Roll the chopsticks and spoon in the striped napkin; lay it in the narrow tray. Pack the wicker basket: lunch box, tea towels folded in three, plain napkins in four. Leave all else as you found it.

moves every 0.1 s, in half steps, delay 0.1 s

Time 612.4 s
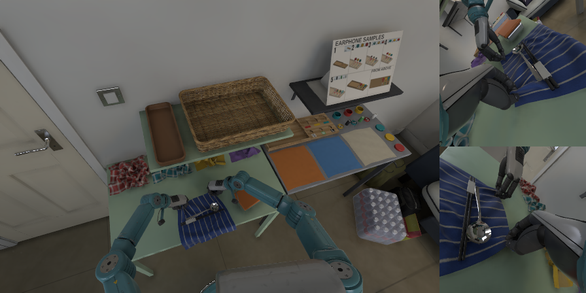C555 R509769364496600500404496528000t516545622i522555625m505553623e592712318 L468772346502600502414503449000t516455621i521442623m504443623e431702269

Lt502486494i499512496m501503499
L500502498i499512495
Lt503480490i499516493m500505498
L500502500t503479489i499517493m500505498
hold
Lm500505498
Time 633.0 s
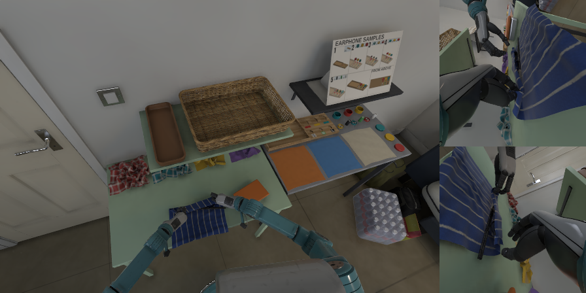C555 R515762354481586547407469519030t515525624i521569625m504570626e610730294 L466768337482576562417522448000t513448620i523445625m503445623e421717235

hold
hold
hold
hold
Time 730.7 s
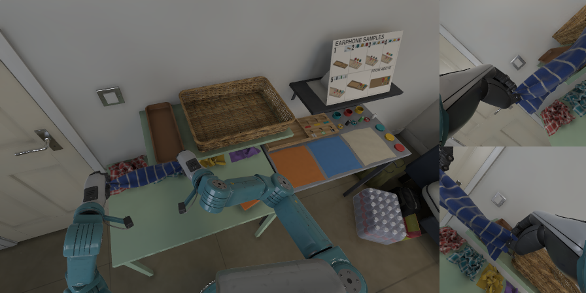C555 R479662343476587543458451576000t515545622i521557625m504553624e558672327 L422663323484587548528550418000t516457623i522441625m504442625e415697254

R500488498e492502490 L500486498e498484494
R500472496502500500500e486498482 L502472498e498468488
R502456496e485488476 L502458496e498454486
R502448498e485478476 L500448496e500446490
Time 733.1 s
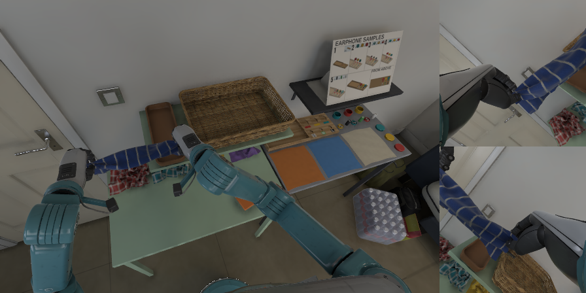C555 R479632343476587543458450576000t515545622i521557625m504553624e550656311 L422633324484587548528550418000t516457623i522441625m504442625e416664247

B502526478
R494500500 B504536469
B505544462
B506552455
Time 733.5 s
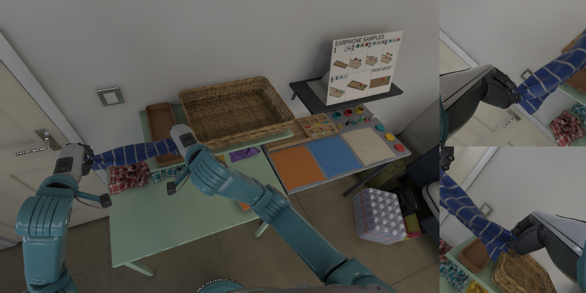C555 R477632344478587545463450578000t515545622i521557625m504553624e546656308 L419632328487587548523550416000t516457623i522441625m504442625e408664252

B506558450
B507562446
B508565444
L500500502 B508566443
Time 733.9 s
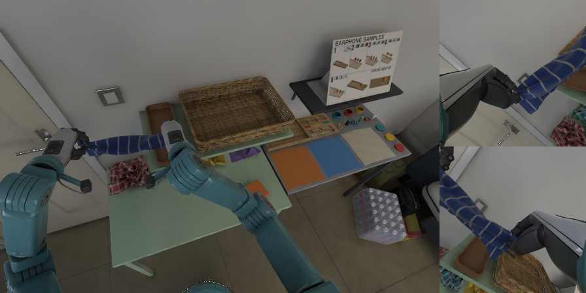C555 R471632348485587548475450583000t515545622i521557625m504553624e534656301 L411632340494587550510550414000t517457623i522441625m504442625e390664267

B508566443
B508564444
B507560447
B506555451
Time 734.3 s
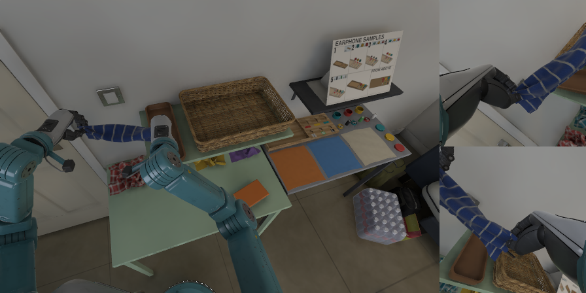C555 R465632353494587549490450586000t515545622i521557625m504553624e519656296 L405632356503587550495550414000t517457623i522441625m504442625e371664288

B505549457
B504542464
B503533471
B502523479
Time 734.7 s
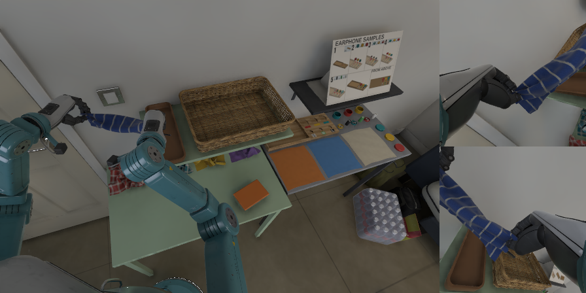C555 R461632357501587550502450587000t515545622i521557625m504553624e507656293 L402633369510587549483550415000t517457623i522441625m504442625e359664305

B501513488
hold
hold
hold
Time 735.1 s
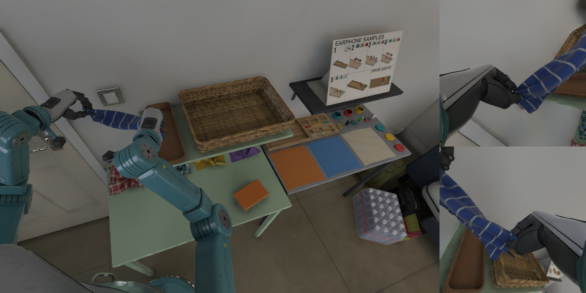C555 R460632359503587550505450587000t515545622i521557625m504553624e504656293 L402633373512587549479550416000t517457623i522441625m504442625e356664311

hold
hold
hold
hold
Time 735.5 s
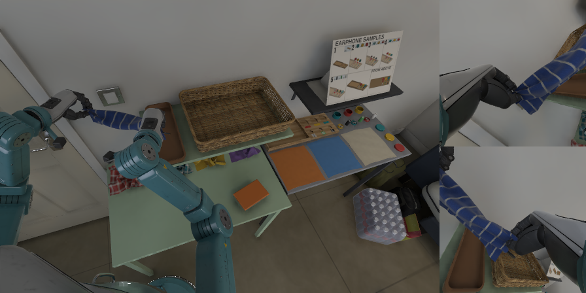C555 R461632359503587550505450587000t515545622i521557625m504553624e504656293 L402633373512587549480550416000t517457623i522441625m504442625e357664311

R498504500 L502504512500502500500
R492506500498502500500e504494502 L501508526500506500500
R488510500498504500500e504488504 L503510536500510500500
R488512500498504500500e502490502 L503512544500510500500
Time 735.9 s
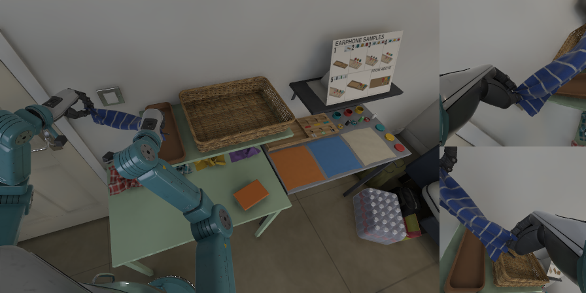C555 R460633359503587549506451587000t515545622i521557625m504553624e504656293 L402633375513587548478550416000t517457623i522441625m504442625e357664311

R486514500498504500500e498492502 L505514550500512500500
R484516500498504500500e496492502 L505516552502512500500
R482518502498504500500e494492502 L505518552502512500500
R480518502498504500500e494492502 L507518550500512500500
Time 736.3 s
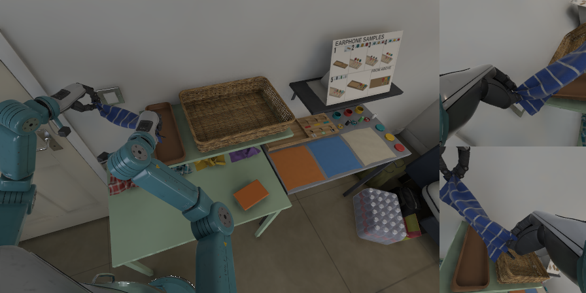C555 R457636359505588548509452587000t515545622i521557625m504553624e504654294 L403636385517587547471550418000t517457623i522441625m504442625e359665312

R480520502498506502500e496488502 L511520548500512500500
R480524502498506502500e500486502 L513524548502510500500
R478526503498504500500e500486502 L515528550502510502500
R478530503496504500500e496486504 L517530550502510502500
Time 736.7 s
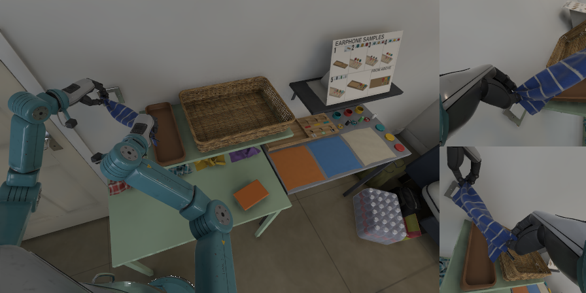C555 R453641359506588546512453588000t515545622i521557625m504553624e503651294 L406641396521587545464550421000t517457623i522441625m504442625e362664313

R476532505496504500500e492484504 L519530550502510502500
R476534505498504500500e494486502 L523534547502510502500
R478532505498504502500e492486502 L523532541502508502500
R480532504498504502500e494488502 L521534534502506502500
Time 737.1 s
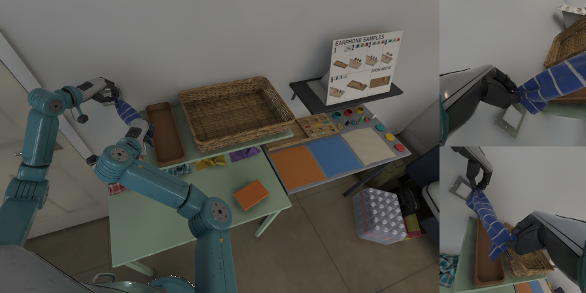C555 R448648360508589544515455588000t515545622i521557625m504553624e502648294 L410648406523587544457549425000t517457623i522441625m504443625e367663316

R482536504498504500500e492488502 L521536530504506502500
R484538504498502500500e496488502 L523538525504506502500
R484540504496502502500e496492500 L523540521502506502500
R486542504e496496500 L525544521502506500500
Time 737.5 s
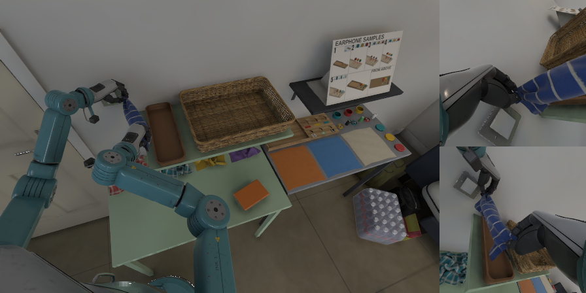C555 R444655361509590543518457588000t515545622i521557625m504553624e501646295 L415655413524586544453550428000t517457623i522441625m504443625e372663317

R486540504498502500500e494494500 L522542519504506500500
R488538504498502500500e494492500 L520538516
R492528502498502502500e496494500 L514528512502502500500
R494520500e498496500 L510522508502502502500
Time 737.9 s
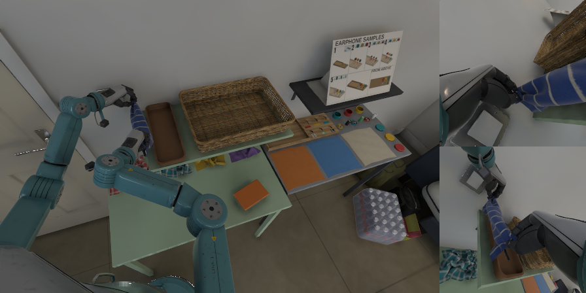C555 R441664362509591541520458589000t515545622i521557625m504553624e500645295 L420664417525586545450551430000t517457623i522441625m504443625e376665318

R496510500498500500500e498496500 L506512504
hold
hold
hold
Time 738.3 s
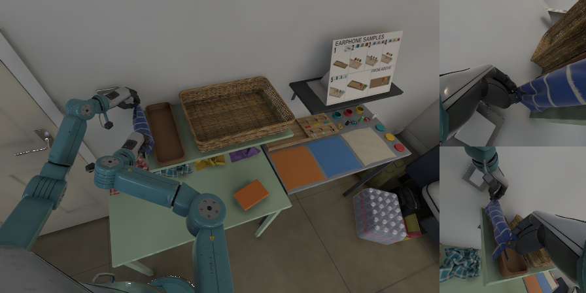C555 R440667363509591540520459589000t515545622i521557625m504553624e499644295 L421667418525586545448551431000t517457623i522441625m504443625e377665318

hold
L498500502
hold
L500500500
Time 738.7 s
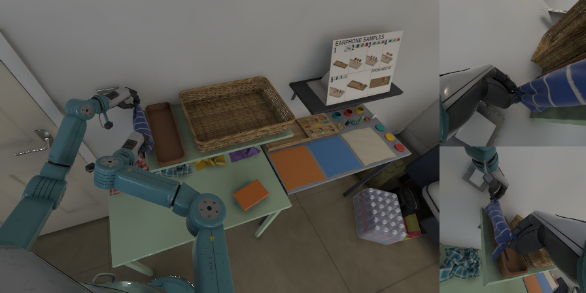C555 R440667362509591540520459589000t515545622i521557625m504553624e499644295 L421667418525586545449551431000t517457623i522441625m504443625e377665318

hold
hold
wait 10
R506510502 L506510502
R512520506e514498502 L512520506
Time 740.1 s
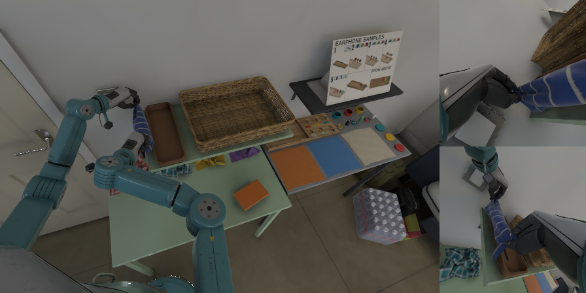C555 R440667362509591540520459589000t515545622i521557625m504553624e499644295 L421667418525586545449551431000t517457623i522441625m504443625e377665318

R518524508e518490504 L518524508
R520520510e520486504 L520520508
R522514509500502500500e518486502 L522514507502500500500
R524508509498506500500e518488500 L526508507
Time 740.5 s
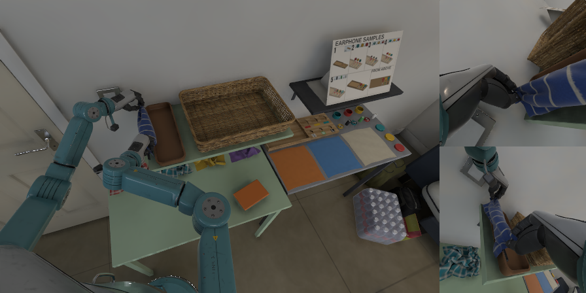C555 R444672364509591540521459589000t515545622i521557625m504553624e503643295 L425672420525586545449551431000t517457623i522441625m504443625e380666318

R526504509496508502500e510490502 L530504509504498500500
R530502511496510502500e508496502 L530504509504496502500
R530502511496512500500 L530502509504496502500
R528506509496512500500 L528504507502496502500
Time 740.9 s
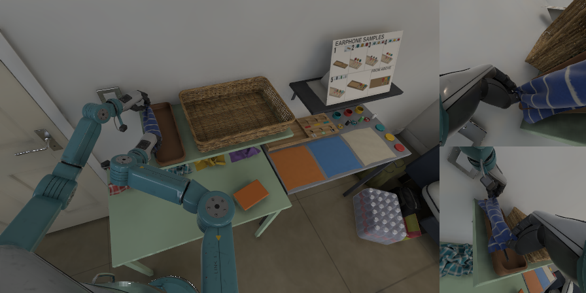C555 R450673366511592537527462588000t515545622i521557625m504553624e505641296 L431673422523585548449553432000t517457623i522441625m504443625e384666318

R524510509498508500500 L526510507502496502500
R524516509498508500500 L526518507502496502500
R522522509498508500500 L524522505502496502500
R520522508498506502500 L522524503
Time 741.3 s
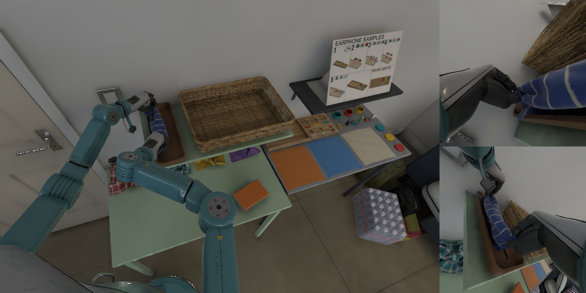C555 R456675368513593534533463587000t515545622i521557625m504553624e506642295 L437676423521584550451553431000t517457623i522441625m504443625e389665319

R518520506498506502500 L520522502502498500500
R518518506498506500500 L520518500502498500500
R516518506498506500500 L518516500
R514516504498506500500 L518514500500498502500
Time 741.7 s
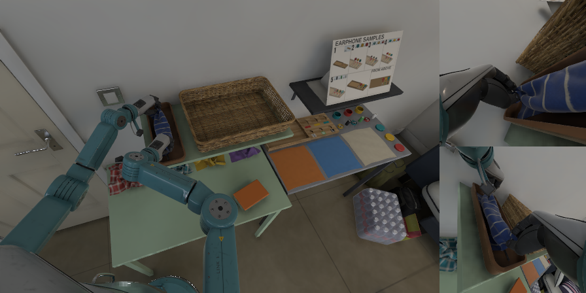C555 R460680370514594532537465586000t515545622i521557625m504553624e507644295 L441680424520584551452553431000t517457623i522441625m504443625e392667318

R512512504 L514512500
R510508502500502500500 L510508500
hold
L502502500
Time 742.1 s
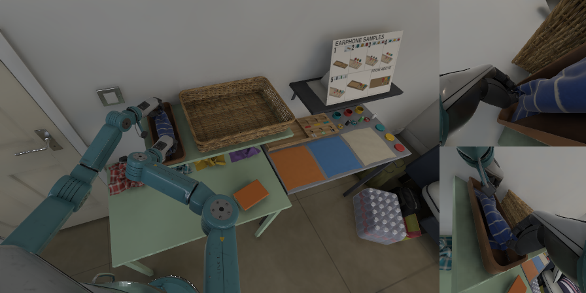C555 R462682370514594531539466585000t515545622i521557625m504553624e508646295 L444682424519584551452553430000t517457623i522441625m504443625e395667318

hold
hold
hold
R500500498498504502500 L500500498
R502500496496506502500 L500500496500502502500
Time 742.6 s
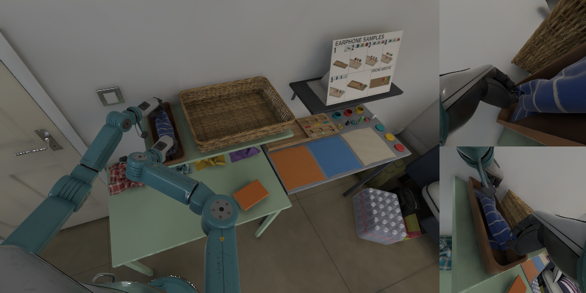C555 R462682370514594531539466585000t515545622i521557625m504553624e508646295 L444682424519584551452553430000t517457623i522441625m504443625e395667318

R502500494492508504500 L500500496498502502500
R504500492490510504500 L502502496496502502500
R504502490490510504500e494490500 L502502494496502502500
R504502490490512504500e490482502 L500502494498504502500
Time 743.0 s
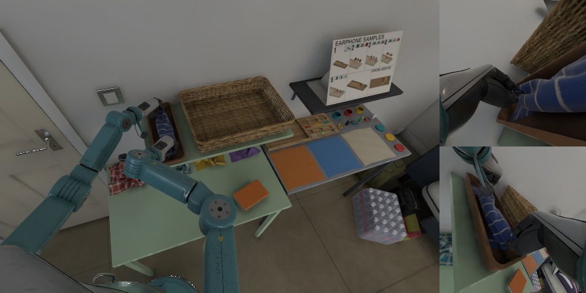C555 R462682369513596526545471585000t515545622i521557625m504553624e507646295 L444683423518585550450551430000t517457623i522441625m504443625e395667318

R502500490490512506500e494484500 L500502494498502502500
R502500492492510506500e496490500 L500502496496502502500
R504500494494508504500e498492500 L502500496
R502500496496506502500
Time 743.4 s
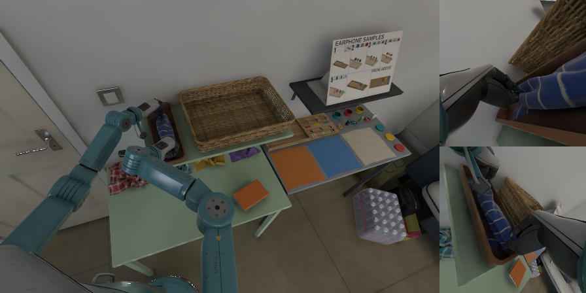C555 R463683366511598518553479582000t515545622i521557625m504553624e505643295 L444683422518586547448549430000t517457623i522441625m504443625e394667318

hold
R500500498498500500500
hold
hold
